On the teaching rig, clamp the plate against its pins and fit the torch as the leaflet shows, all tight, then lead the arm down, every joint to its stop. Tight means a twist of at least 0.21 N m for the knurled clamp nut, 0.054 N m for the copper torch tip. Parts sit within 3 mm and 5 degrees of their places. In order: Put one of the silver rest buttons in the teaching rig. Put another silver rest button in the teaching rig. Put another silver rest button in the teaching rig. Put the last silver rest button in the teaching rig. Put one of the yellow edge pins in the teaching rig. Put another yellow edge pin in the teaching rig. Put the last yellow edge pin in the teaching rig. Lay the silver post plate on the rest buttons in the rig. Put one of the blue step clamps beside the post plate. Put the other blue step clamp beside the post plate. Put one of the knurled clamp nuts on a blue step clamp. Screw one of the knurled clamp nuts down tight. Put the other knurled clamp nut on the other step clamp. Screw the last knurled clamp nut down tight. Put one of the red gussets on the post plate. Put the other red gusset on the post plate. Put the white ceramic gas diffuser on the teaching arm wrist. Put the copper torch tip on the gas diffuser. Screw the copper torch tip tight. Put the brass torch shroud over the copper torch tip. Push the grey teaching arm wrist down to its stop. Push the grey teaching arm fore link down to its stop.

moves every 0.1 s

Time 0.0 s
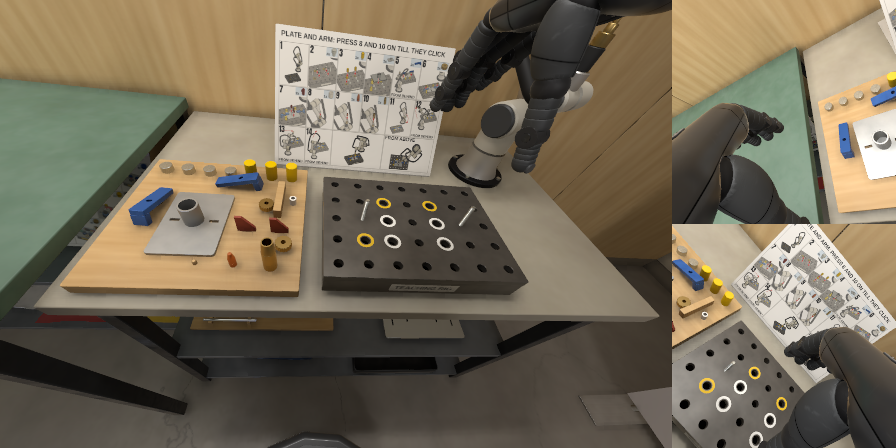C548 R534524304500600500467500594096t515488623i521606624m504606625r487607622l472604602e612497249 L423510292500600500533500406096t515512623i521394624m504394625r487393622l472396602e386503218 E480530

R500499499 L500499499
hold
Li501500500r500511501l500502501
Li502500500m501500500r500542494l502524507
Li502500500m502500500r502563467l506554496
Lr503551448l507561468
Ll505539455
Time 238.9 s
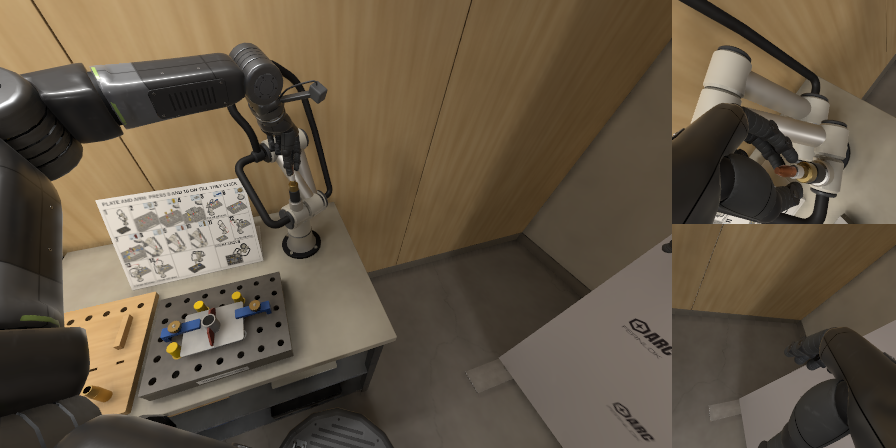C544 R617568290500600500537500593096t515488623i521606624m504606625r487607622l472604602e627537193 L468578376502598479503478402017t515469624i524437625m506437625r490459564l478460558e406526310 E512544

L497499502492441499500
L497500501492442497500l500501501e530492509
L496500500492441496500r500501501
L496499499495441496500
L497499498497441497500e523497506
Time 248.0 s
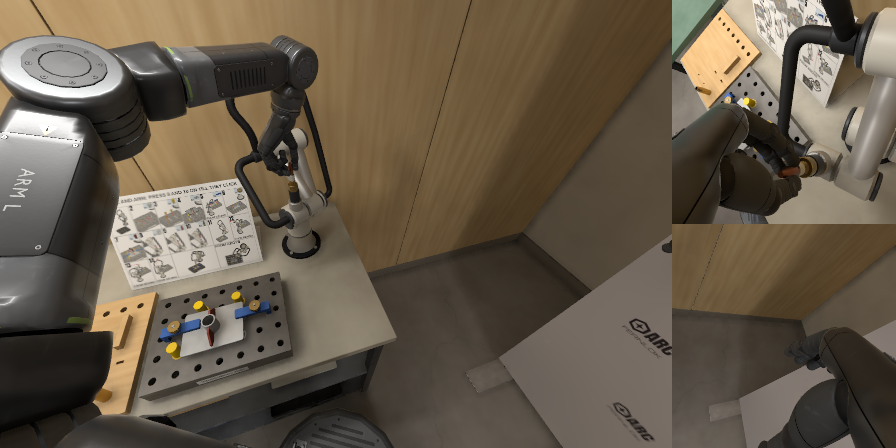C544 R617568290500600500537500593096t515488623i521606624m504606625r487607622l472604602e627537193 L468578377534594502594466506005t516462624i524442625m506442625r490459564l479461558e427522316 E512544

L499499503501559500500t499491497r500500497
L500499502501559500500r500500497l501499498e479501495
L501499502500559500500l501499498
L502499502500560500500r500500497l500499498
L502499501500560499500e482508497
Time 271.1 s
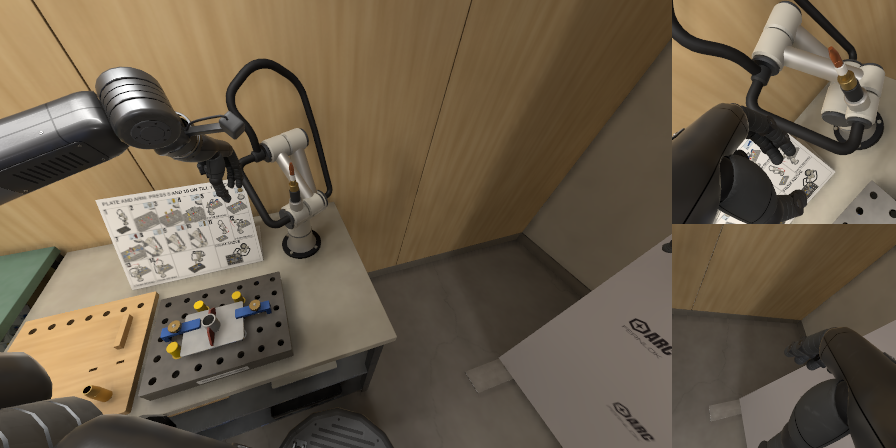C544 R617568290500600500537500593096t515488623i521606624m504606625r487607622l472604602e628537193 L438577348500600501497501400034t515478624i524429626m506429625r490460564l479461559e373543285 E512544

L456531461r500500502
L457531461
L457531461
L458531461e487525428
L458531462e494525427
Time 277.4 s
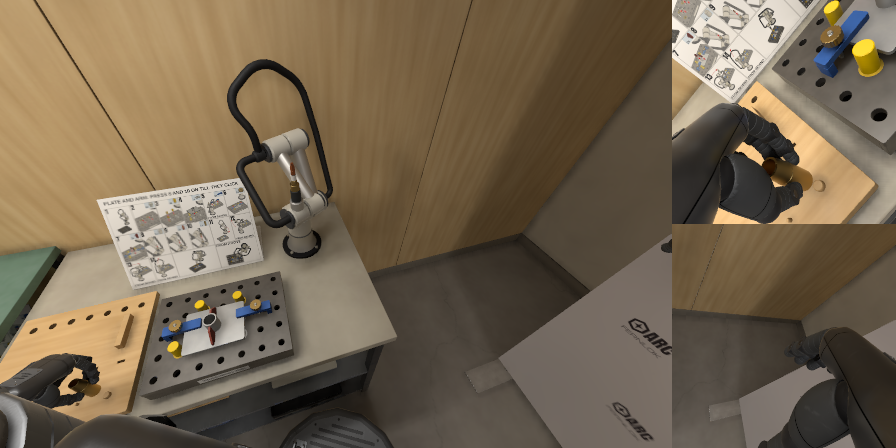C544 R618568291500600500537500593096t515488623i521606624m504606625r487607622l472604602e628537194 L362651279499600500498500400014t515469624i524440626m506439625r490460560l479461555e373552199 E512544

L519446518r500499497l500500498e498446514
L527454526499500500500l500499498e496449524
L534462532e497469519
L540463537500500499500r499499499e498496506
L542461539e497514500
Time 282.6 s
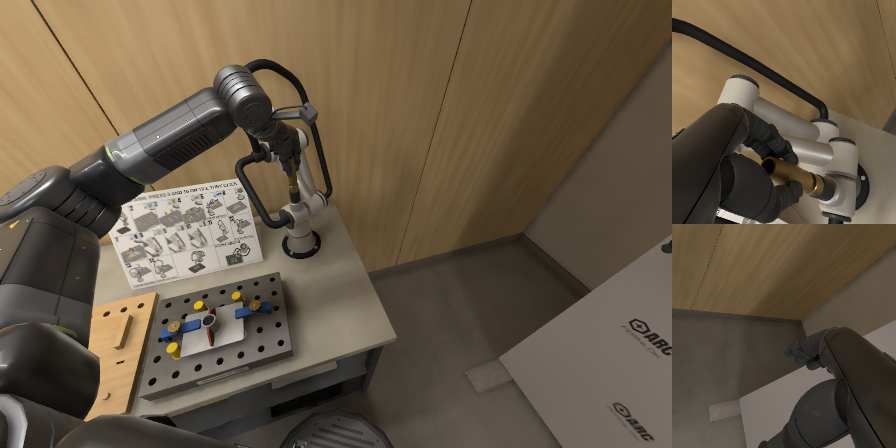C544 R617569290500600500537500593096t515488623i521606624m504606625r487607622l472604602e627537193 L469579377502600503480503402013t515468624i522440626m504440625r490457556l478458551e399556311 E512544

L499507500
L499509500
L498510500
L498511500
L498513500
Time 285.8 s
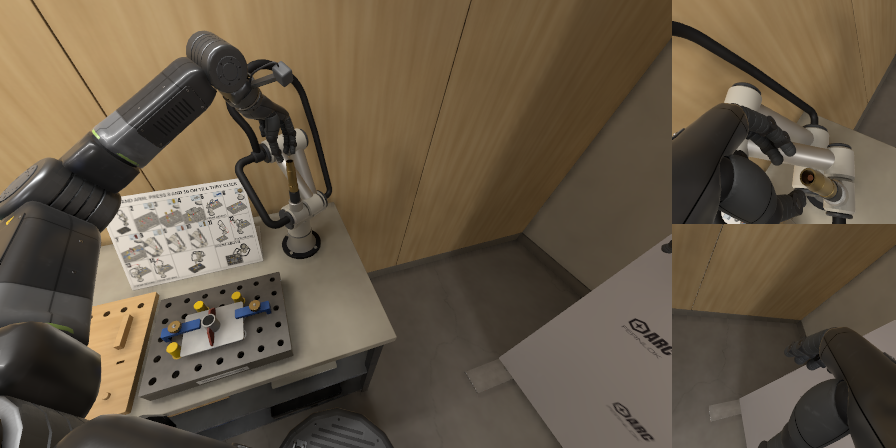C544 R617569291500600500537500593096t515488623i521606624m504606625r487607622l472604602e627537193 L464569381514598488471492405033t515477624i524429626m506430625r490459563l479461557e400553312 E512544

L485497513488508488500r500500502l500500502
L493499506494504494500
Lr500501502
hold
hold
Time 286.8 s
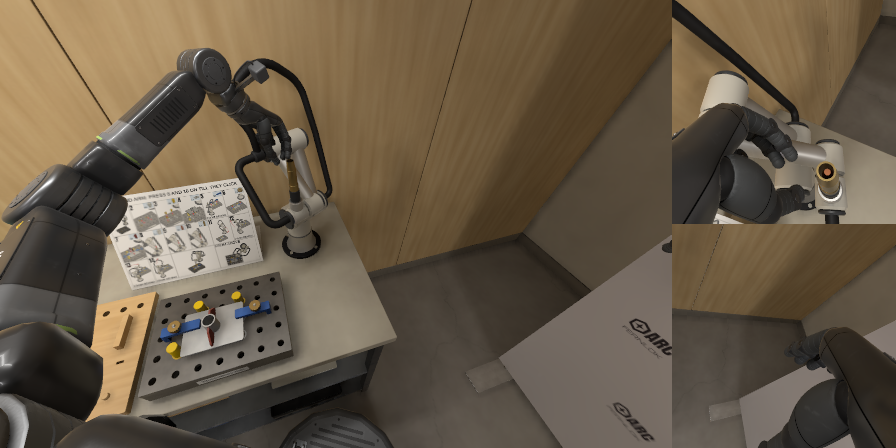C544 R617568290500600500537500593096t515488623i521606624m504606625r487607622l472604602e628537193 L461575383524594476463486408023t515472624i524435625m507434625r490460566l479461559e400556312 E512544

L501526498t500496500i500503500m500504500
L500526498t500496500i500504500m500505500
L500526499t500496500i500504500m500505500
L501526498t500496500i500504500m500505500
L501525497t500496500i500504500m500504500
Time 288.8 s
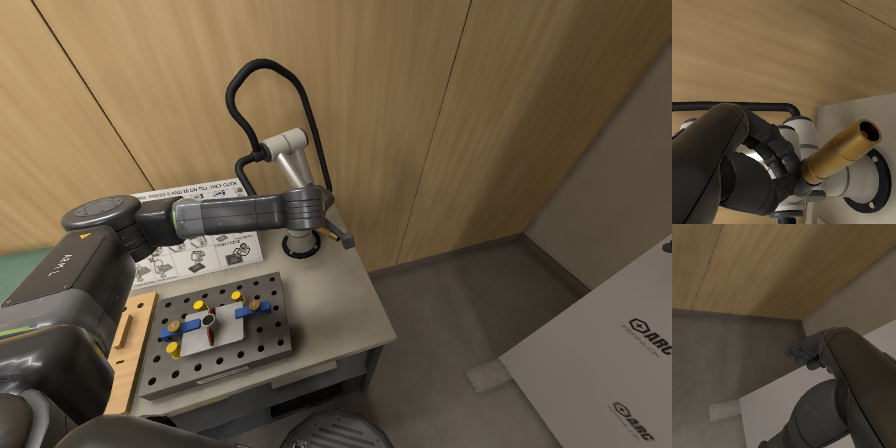C544 R617568290500600500537500593096t515488623i521606624m504606625r487607622l472604602e627537193 L481609364461583539448515416000t512459623i523443625m506446624r490459559l478459553e408570315 E512544

L503535496515503520500e522517505
L499536500515503520500e521515504
L495535503515503521500t504499500
L491533506514503520500i499502500
L489530509512502517500r500500501
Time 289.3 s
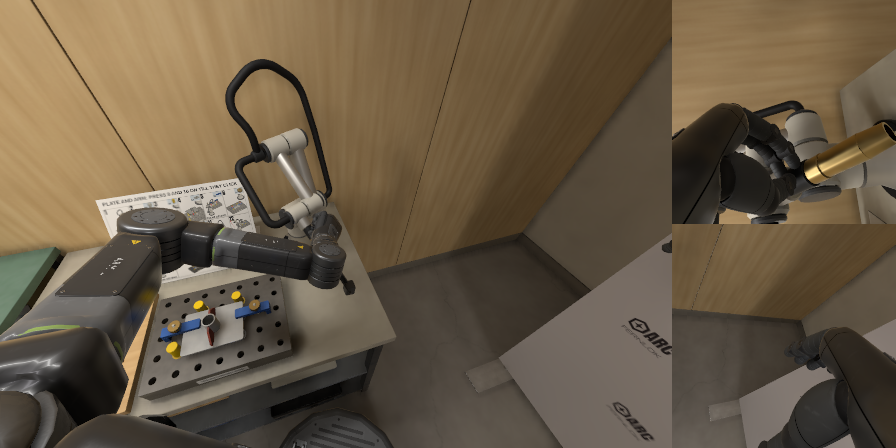C544 R617568291500600500537500593096t515488623i521606624m504606625r487607622l472604602e627537194 L480622365441556559439517423000t512459623i524444625m506447624r490458558l478459553e418578317 E512544

L489522509508501511500
L491513507503500505500t503499500
Lm500499501r500500501l500501501
hold
Lt501500500r500500501
Lr500500501l501500501
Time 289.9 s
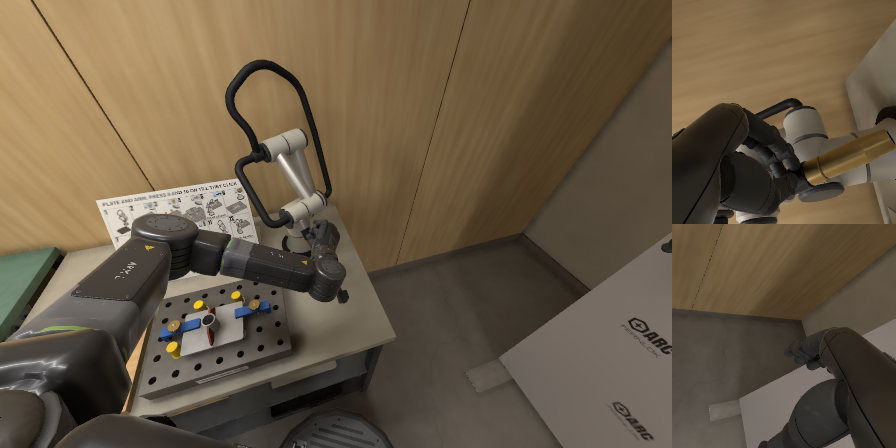C544 R617568291500600500537500593096t515488623i521606624m504606625r487607622l472604602e627537194 L478628367437542565435516426000t514460623i523445625m506447623r490458560l478460554e419581317 E512544

hold
L496501503499499499500t502503501i501498500m500496501r500501501l501500501
L501495499498498498500t501512502i501489501m500487502r500501503l500500502
L506486499495499499500t501522502i501480501m500479502r500501505l500500503
L512476501493502501500t500523500i500479500m500478501e505483507
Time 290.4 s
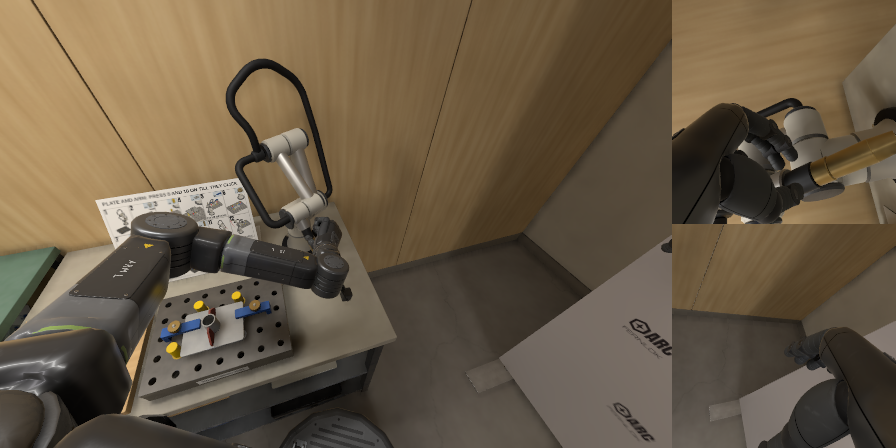C544 R617568290500600500537500593096t515488623i521606624m504606625r487607622l472604602e628537193 L480625366436546562436513425029t515475625i524431626m506431625r490460564l479460557e420580316 E512544

L513468506491504503500t500515500m500485500e504475509
L511465512491505505500r500500501l500500501e501473508
L506465519492505505500l500501501e499474506
L499466525495503503500i500499500e497476504
L494468529l500501501e496478503
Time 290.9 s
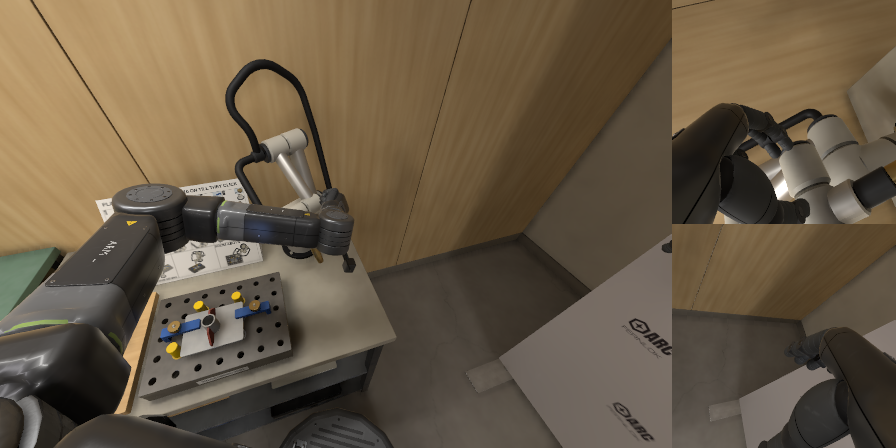C544 R617568290500600500537500593096t515488623i521606624m504606625r487607622l472604602e627537193 L484609375437549561430500428050t515486625i524421625m506421625r490460566l479461559e421568320 E512544

L492471531
L488481532
L481495531
L476508528
L476514524
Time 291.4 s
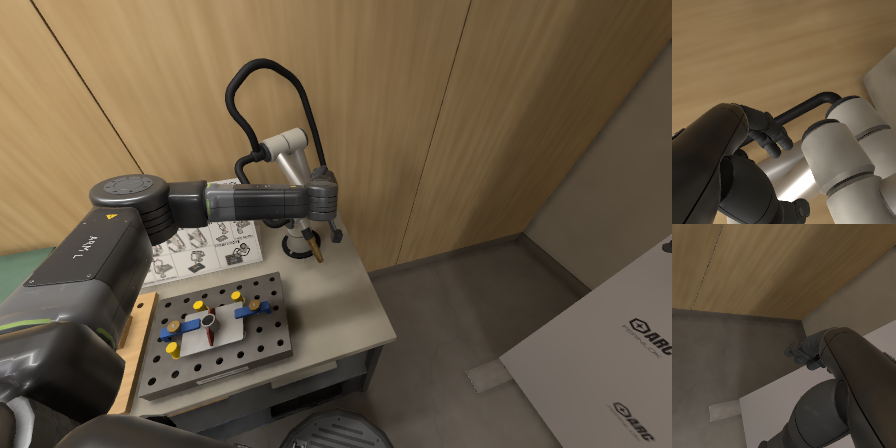C544 R617568290500600500537500593096t515488623i521606624m504606625r487607622l472604602e627537193 L476604390437549560430500428050t515485625i524421625m506421625r490460566l478461559e417563319 E512544

L479515520
L482512516
L487509511
L491506507
L494503504
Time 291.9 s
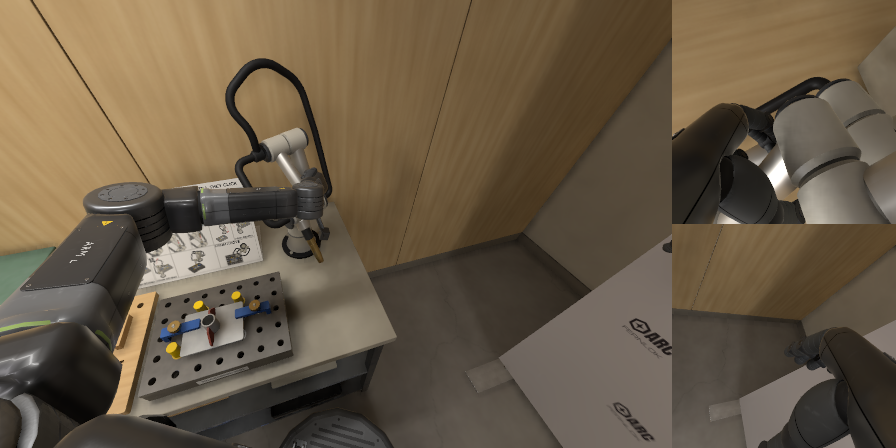C544 R617568290500600500537500593096t515488623i521606624m504606625r487607622l472604602e627537193 L469610397437549561430500428050t515486625i524421625m506421625r490460566l478461559e414566318 E512544

L497501502
L498500500
hold
hold
Lt500495500i500505500m500505500
hold
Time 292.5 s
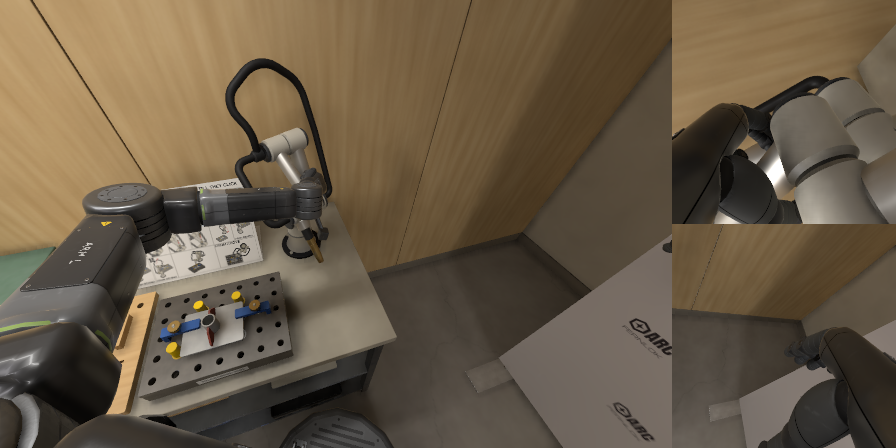C544 R617568290500600500537500593096t515488623i521606624m504606625r487607622l472604602e627537193 L469610397438549561430500428045t515483625i524423625m506423625r490460566l478461559e413566317 E512544

Lt500495500i500505500m500505500
Lt500495500i500505500m500505500
Lt500495500i500505500m500505500
Lt500495500i500505500m500505500
Lt500495500i500505500m500505500
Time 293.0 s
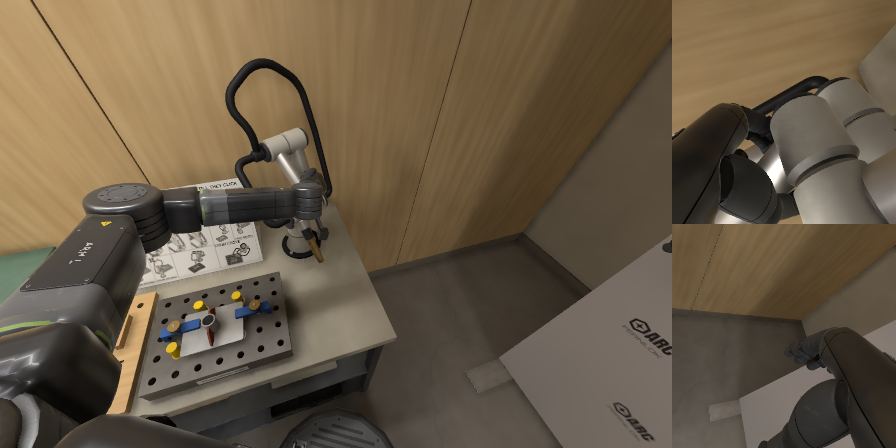C544 R617568290500600500537500593096t515488623i521606624m504606625r487607622l472604602e627537193 L469610397438549561430500428031t515477625i524430625m506430625r490460566l478461559e413566317 E512544

Lt500494499i500505500m500505500
Lt500494499i500505500m500505500
Lt500499500i500505500m500505500
Li500505500m501500500
Li500505500m500499499
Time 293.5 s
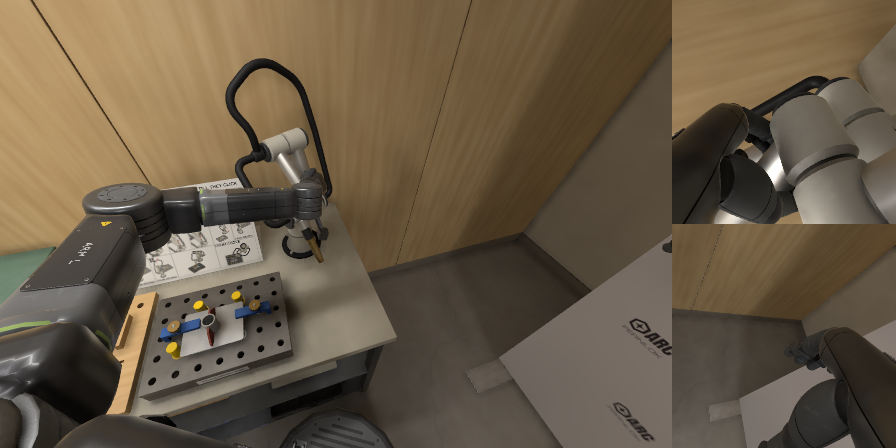C544 R617568290500600500537500593096t515488623i521606624m504606625r487607622l472604602e627537193 L469610397438549561430500428023t515474625i524438625m506435626r490460566l478461559e413566317 E512544

Li500505500
Lt500491498i499503499m500505499
Lt502477493i498508496m500511496r500500498l501500498
Lt504466487i497514494m499516494r500500497
L500497499499500499500t504465486i497515494m499517493l501499497
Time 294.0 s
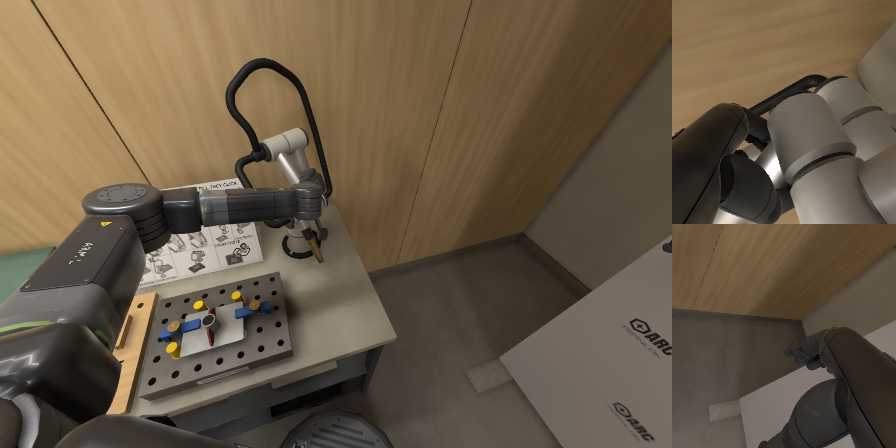C544 R617568290500600500537500593096t515488623i521606624m504606625r487607622l472604602e628537193 L469611397437549560430500428014t516468623i523442624m506438625r490460563l479461557e413566317 E512544

L503493497498501497500t503469487r500500497
L506489495496501495500i498514495r500500497l501500498
L509483493493500492500l500500498e498487501
L512475490490500488500i498515494m498514493r500500497l500500498
L516465486487500485500
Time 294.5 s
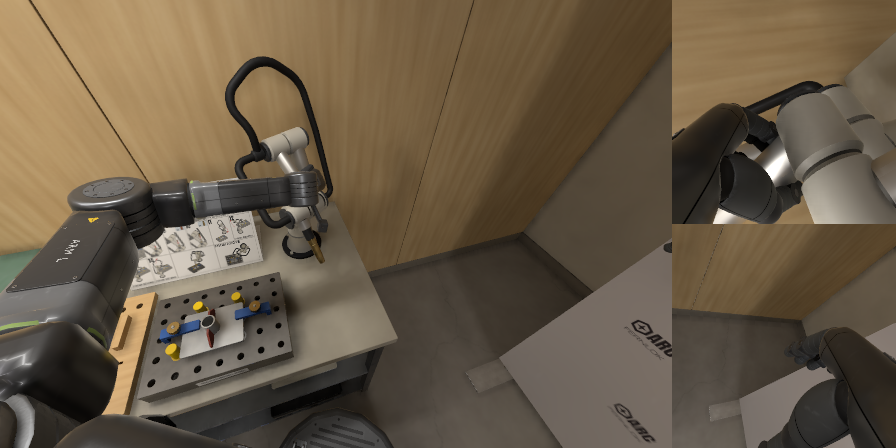C545 R617568290500600499537501593096t515488623i521606624m504606625r487607622l472604602e628537190 L470610394444564552431498428015t517468623i523439625m506438625r490459559l479460554e412563315 E512544

L519456484486501482500i498516494r500499497l500499498
L519449484486501481500
L517446486485500480500
L514446490485500480500t502469486r499499498l500499498
L511440493485500480500
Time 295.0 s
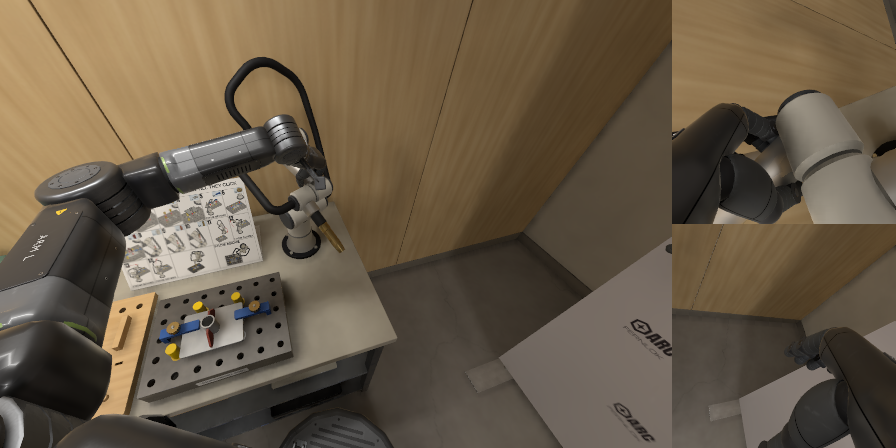C545 R617568289500600500537500593096t515488623i521606624m504606625r487607622l472604602e627536190 L475596389466589529431498428014t517468623i524439625m506438625r490458556l478459551e408556315 E512544

L507443497485500481500
L505448500487500483500e504481502
Re501500503 L503457501491500486500
L502466502494500490500
L502475502497500494500
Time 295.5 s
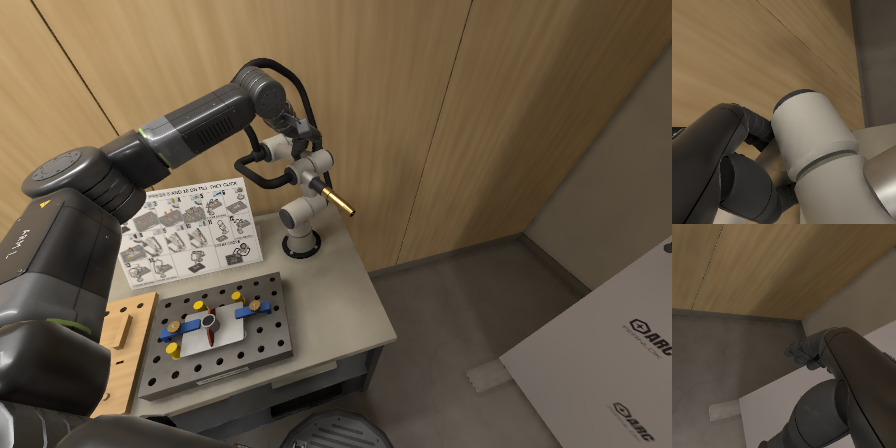C544 R617568290500600500537500593096t515488623i521606624m504606625r487607622l472604602e627536192 L476583389487599510430498428014t516468623i524440624m506438626r490458556l478458551e409551316 E512544

L504483500501500498500
L507489496505500502500
L511492493507500504500
L513494490506500504500
L516495488505501504500
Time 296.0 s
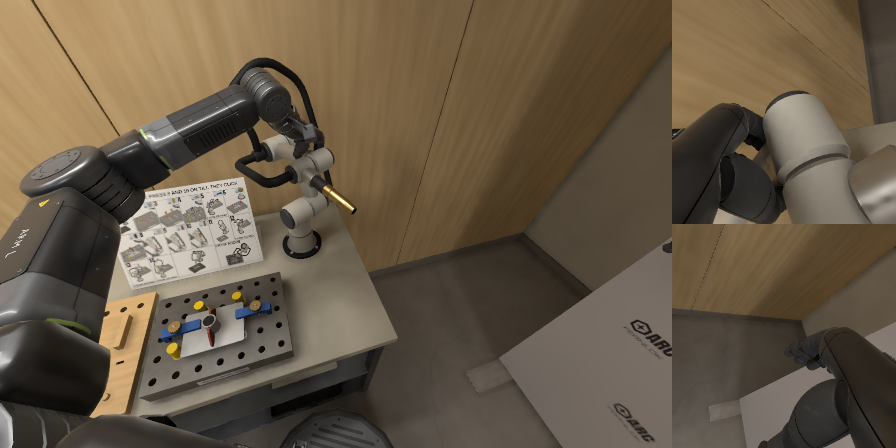C545 R618568290500600500537500593096t515488623i521606624m504606625r487607622l472604602e628536191 L477583388483597515431499428011t514467623i524442624m506439625r490458556l478458551e409551315 E512544

L517496486505501504500
L519497485504502504500
L519497485504502503500
L518498485504502504500
L519498485505501504500
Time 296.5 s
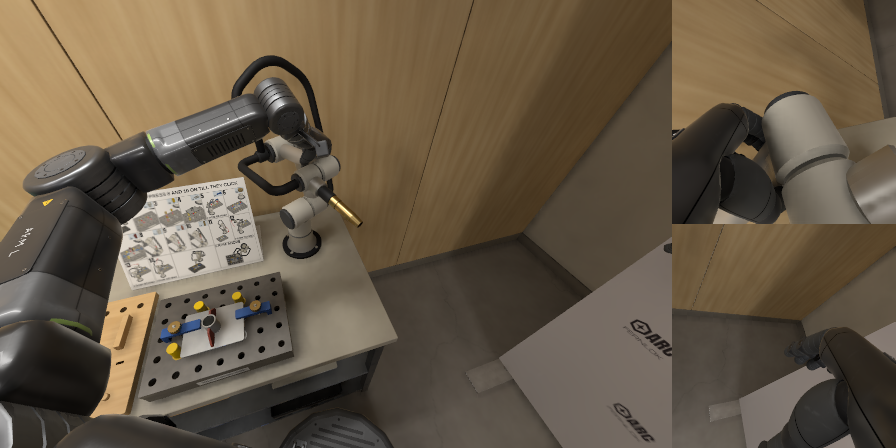C544 R618568290500600500537500593096t515488623i521606624m504606625r487607622l472604602e628536191 L481585384476595522431499428011t514467623i524442624m506439625r490457556l478458551e410551316 E512544

L519499485505501504500
L520500485505502504500
L518501483505503505500
L515501481505504505500
L510501477505508505500
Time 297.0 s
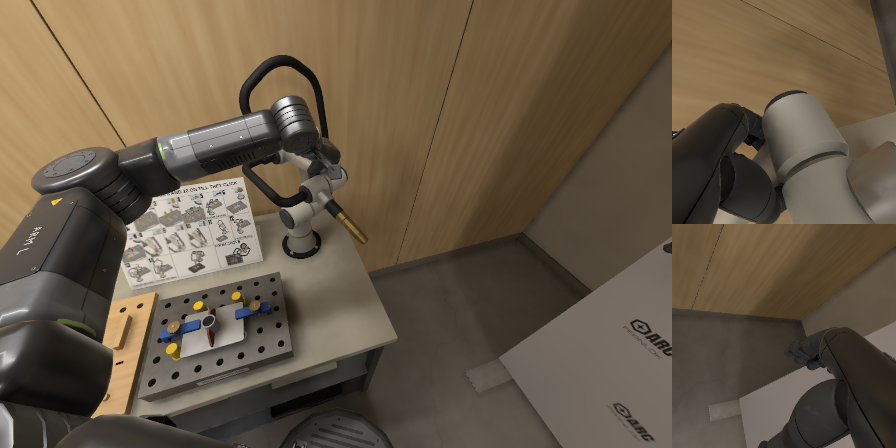C545 R618568290500600500537500593096t515488623i521606624m504606625r487607622l472604602e628536191 L485588379470590530429500430011t514466622i524441624m506439625r490457556l478458551e411551316 E512544

L503501473505514504500
L494499470504519503500
L485497470502522501500
L478494473500524499500
L475493476500525499500e463501475
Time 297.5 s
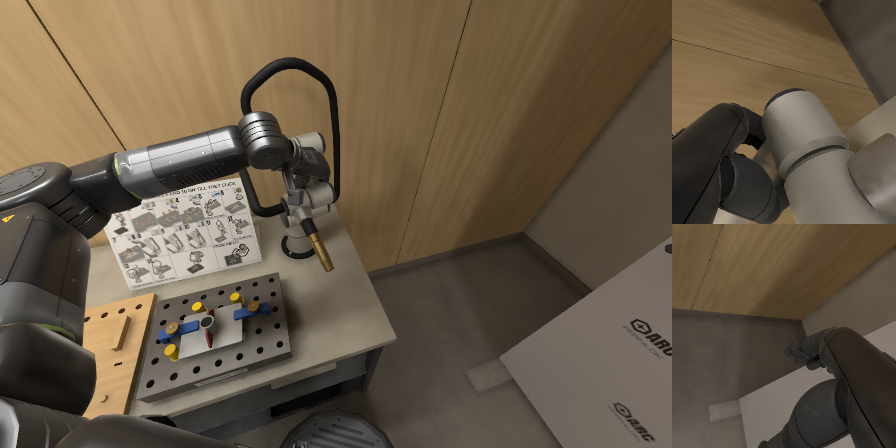C545 R617568289500600500537500593096t515488623i521606624m504606625r487607622l472604602e626535190 L478590370478588542410499456011t515465622i524439624m506438625r490457556l478458551e397553309 E512544

L474493480500525499500e465500474
L474493482499524499500e471500476
L473493485499524499500e476501478
L471493487499523499500e479502479
Re502503504 L469493489500523499500e483503482
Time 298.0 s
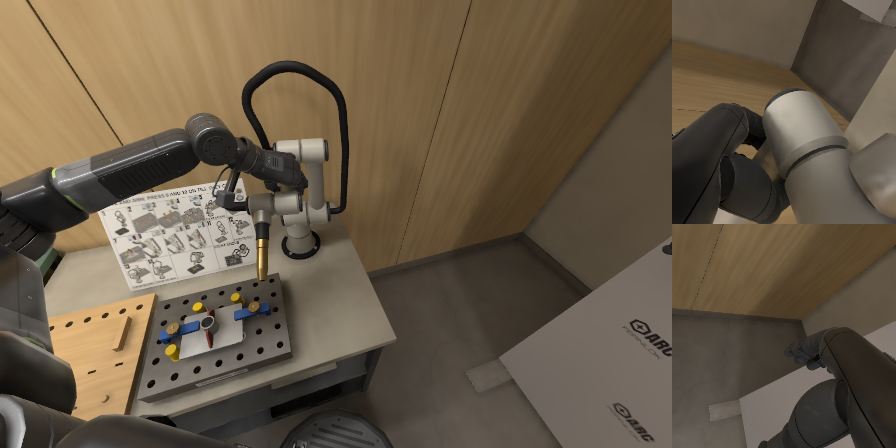C545 R617569290500600500537500593096t515488623i521606624m504606625r487607622l472604602e626536190 L465591367496588547400499495011t515465622i524439624m506438625r490457556l478458551e383555297 E512544

L468493492500524499500e488504487
L467493495499524499500e493504492
L467492497499524499500e498502498
L470492499500521499500e501503501
L476492499500516499500e502502502
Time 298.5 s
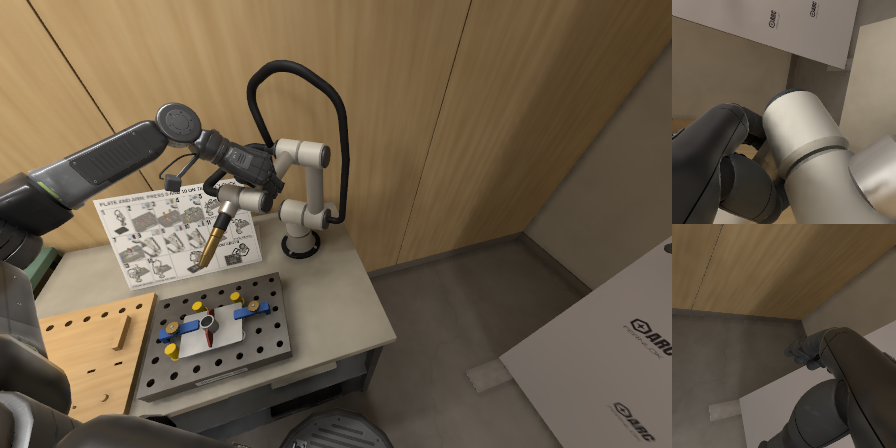C545 R617568290500600500537500593096t515488623i521606624m504606625r487607622l472604602e626536190 L453590368514588546405499530011t515465622i524439624m506438625r490457556l478458551e380557294 E512544

L482492497499511500500e504499505
L487492496499507500500e503498504
L489492496500505500500e501499501
L489492495e500500500
L489492495e499498499
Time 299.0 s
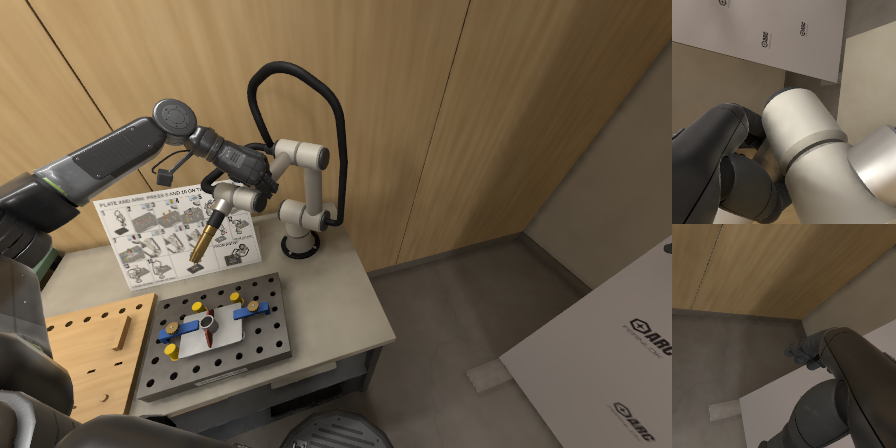C545 R617569290500600500537500593096t515488623i521606624m504606625r487607622l472604602e626536191 L450590369519588544409499541011t516465622i524438625m506438625r490457556l478458551e380557295 E512544

Le499498499
hold
L489493494500500499500
L491495491501499498500
L491498486504497497500
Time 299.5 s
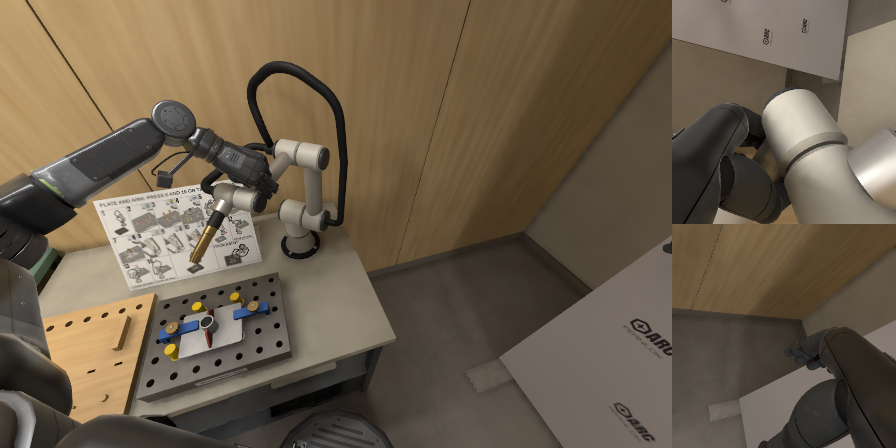C545 R617569290500600500537500593096t515488623i521606624m504606625r487607622l472604602e626536191 L450591368518587545408499539011t516465622i524438625m506438625r490457556l478458551e380557294 E512544

L490506478508497496500
L489513471511497495500
L487518467513499494500
L487521468515500494500
L488522470515501494500
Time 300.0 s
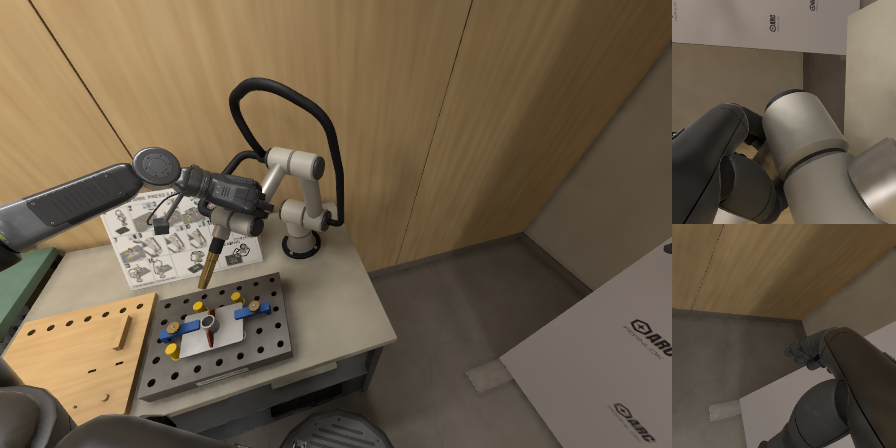C545 R617568290500600500537500593096t515488623i521606624m504606625r487607622l472604602e627536191 L448599359523573564407499535011t515465622i524440624m506438625r490457556l478458551e370559279 E512544

L489522473514501494500
L490524474514501494500
L490525476513501494500
L491525478512501495500
L492522481511500496500
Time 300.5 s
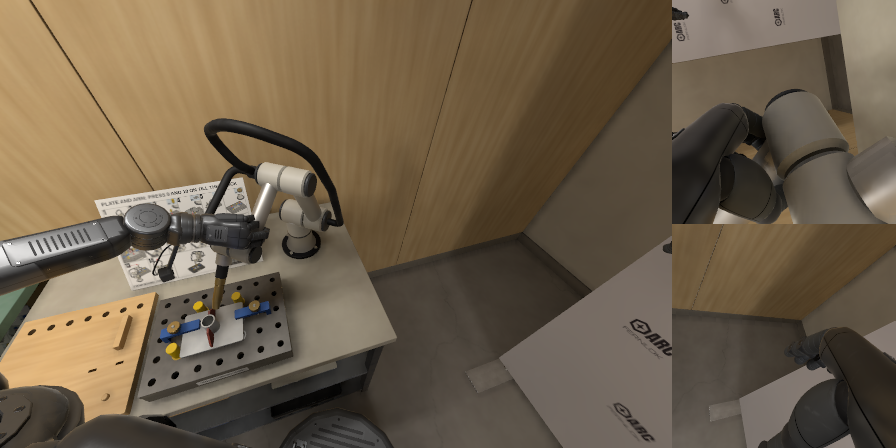C544 R617568290500600500537500593096t515488623i521606624m504606625r487607622l472604602e627536192 L445612352530554579407500536011t515465622i524440624m506439625r490457556l478458551e364558267 E512544

L494516485508500497500
L495511488505500498500
L496503491e499499494
L496496492497501501500e499498495
L496492492494501503500e499496496
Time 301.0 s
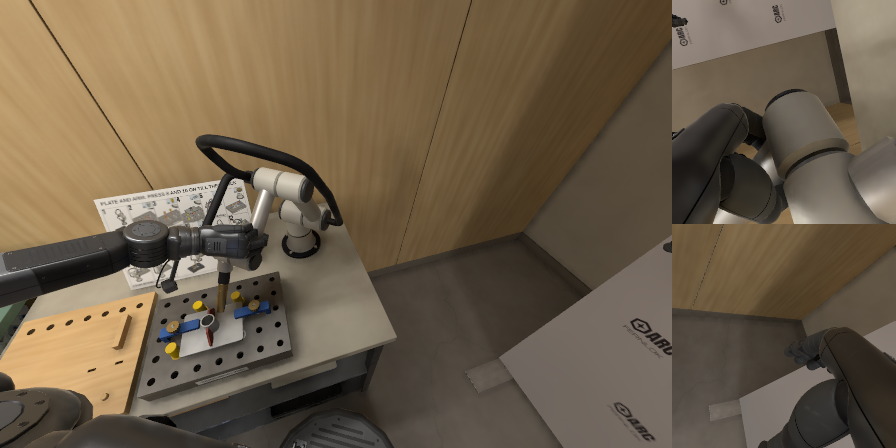C544 R617568290500600500537500593096t515488623i521606624m504606625r487607622l472604602e627536192 L444614351531550581407500536011t515466622i524440624m506439625r490457556l478458551e364558265 E512544

L496489492493500503500e499494496
L496488492495500502500e499494496
Le499495496
L497490494
hold
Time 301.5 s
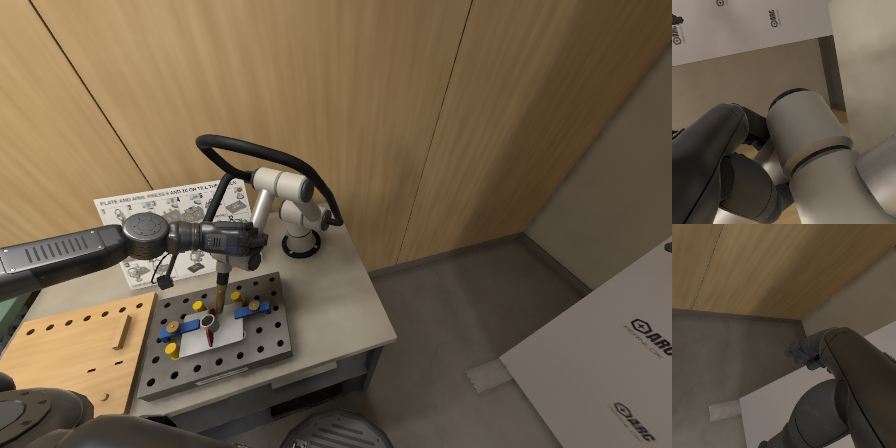C545 R617568290500600500537500593096t515488623i521606624m504606625r487607622l472604602e627536191 L445613350530555578407499536011t517466623i525439624m506439625r490457556l478458551e364558265 E512544

hold
L497492495t502477491i497513496m500511494
L499498497t500491497i499505499m500504498
L499498498t500501500i500499500m500499500
L499499499499499500500t500501500
Lt500501500i500499500m499498500
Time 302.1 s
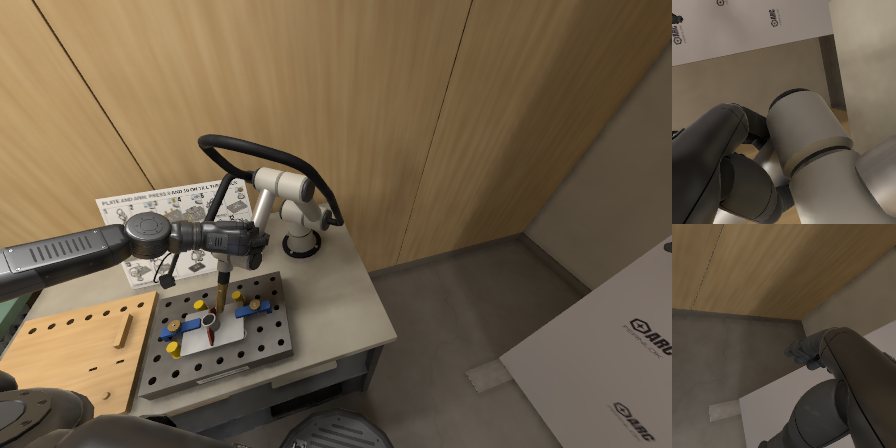C544 R617568290500600500537500593096t515488623i521606624m504606625r487607622l472604602e628537193 L445614352530554579407499536016t517468623i525437625m506437626r490457556l478458551e364559267 E512544

Lt500501500i500499500m499498500
L499499499t500505500i500496500m500494500r500500501l500500501
L499498499t499513501i500489500m500488499r500500503l500501503
L499498498t499518501i499481499m501481498r500501503l501503504
L499497496t499515501i499485500m500486499r500502506l500501504
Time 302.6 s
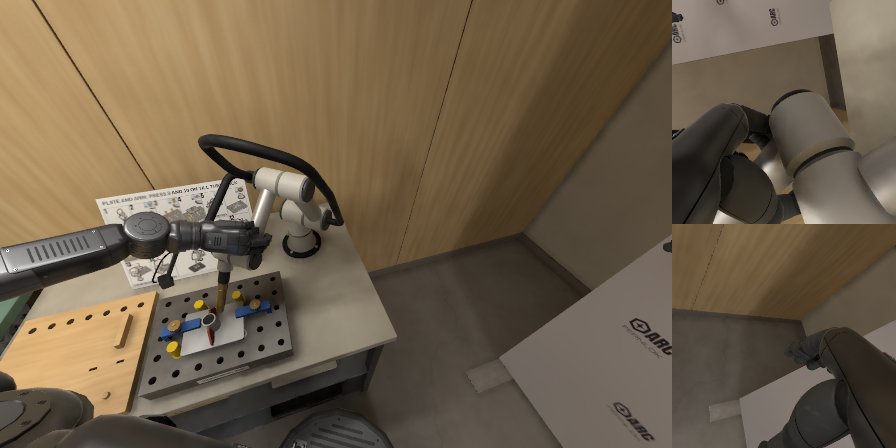C544 R617568290500600500537500593096t515488623i521606624m504606625r487607622l472604602e628537193 L445613351529555579407499535040t516480624i525425625m506424625r490458558l478460553e364558267 E512544

L497494491i499492500m500494500r500500504l500501503
L495491486r500500504l500500502
L492487480r500500502l501500502
L490482475r500500502
L489476471501500500500r500500502l501500502e494473466
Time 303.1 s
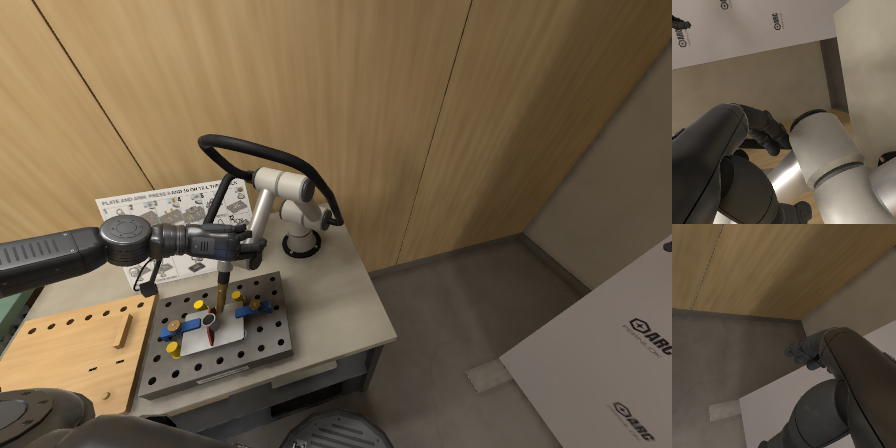C544 R617568290500600500537500593096t515488623i521606624m504606625r487607622l472604602e628537193 L442608343529555579406499535056t516488624i524417625m506418625r490459564l478461557e362550259 E512544

L488470469e496475460
L489466470502501499500r500501501l500500502e497482455
L490466473t499500500r500501501e499489456
L491469478501500498500e501497460
L493474482e502502466
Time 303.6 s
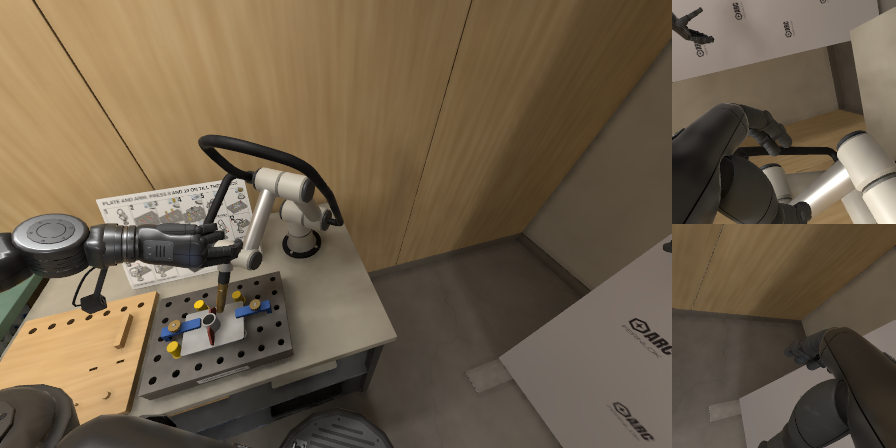C544 R617568291500600500537500593096t515488623i521606624m504606625r487607622l472604602e628537194 L437593329530552580407499536056t515489624i524417625m506418625r490460566l478461559e361542238 E512544

L495480487501500499500e502505473
L496485491e502506481
L498492496e501505490
hold
hold
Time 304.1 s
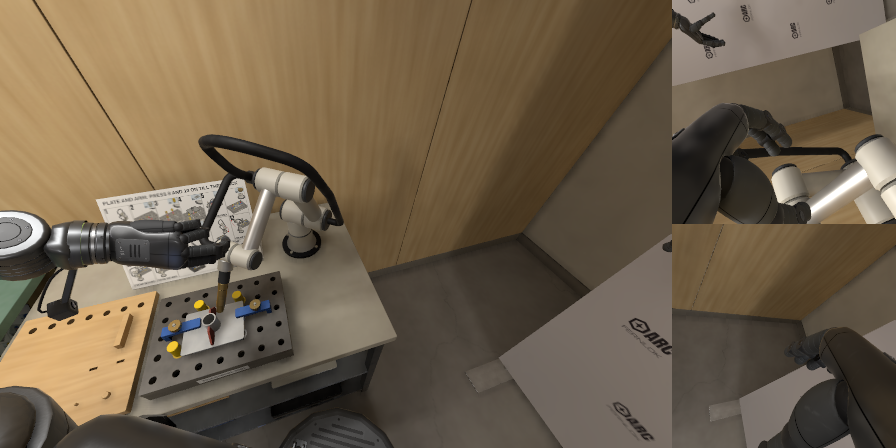C544 R617568291500600500537500593096t515488623i521606624m504606625r487607622l472604602e628537194 L435585324530551580407499536056t515489624i524417625m506418625r490460566l478461560e362544230 E512544

L500500502
hold
hold
hold
L501500502
hold
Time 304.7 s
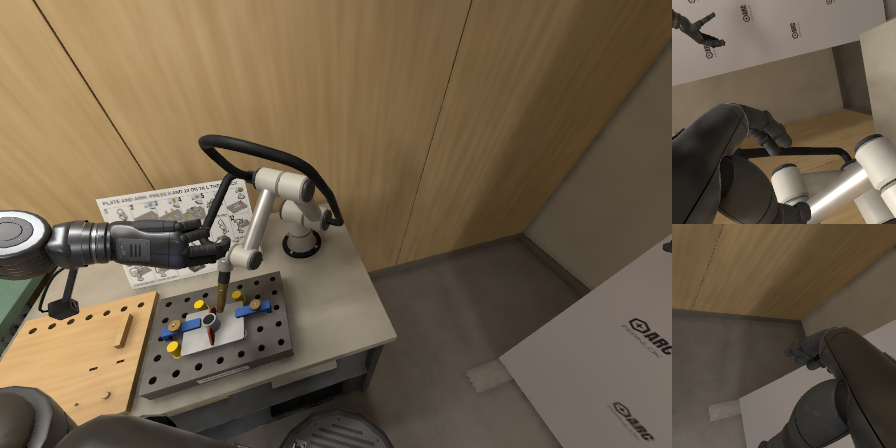C544 R617568291500600500537500593096t515488623i521606624m504606625r487607622l472604602e628537194 L435585324531551580407500536056t515489624i524417625m506418625r490460566l478461560e362544230 E512544

hold
L500499502
hold
hold
hold
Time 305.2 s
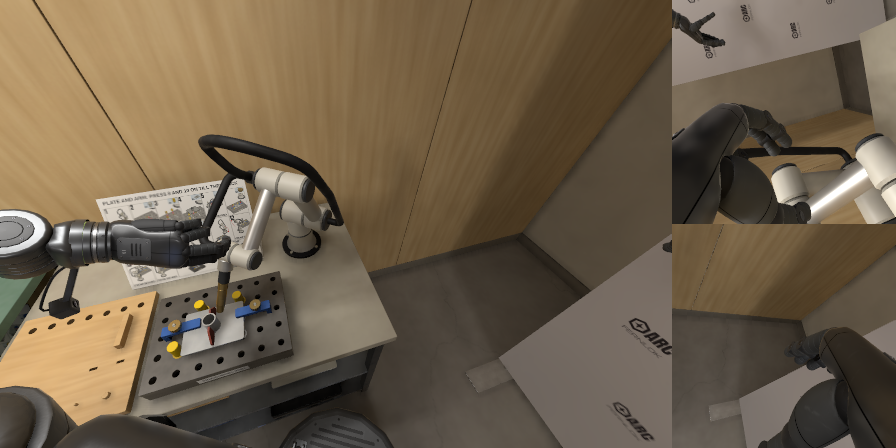C544 R617568291500600500537500593096t515488623i521606624m504606625r487607622l472604602e628537194 L435585324530551580407500536056t515489624i524417625m506418625r490460566l478461560e362544230 E512544

hold
hold
